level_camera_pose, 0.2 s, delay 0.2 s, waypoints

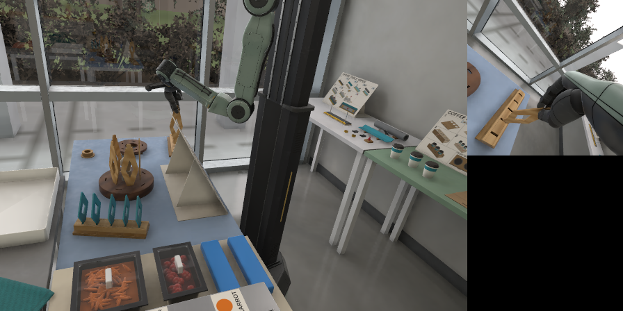R -227 494 1454, 28 95 16, -23 -10 97, 0, tips 19 46 148, 30 63 150, 8 64 149, -13 49 70. Base. Camera 1486, 5 44 90, 99 -11 0
R443624613528595516477490597000t500500500i500500500m500500500r500500500 B500500500

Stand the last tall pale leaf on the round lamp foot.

R443623612528595517471492595000t502519493i499491497m499492496r500503497
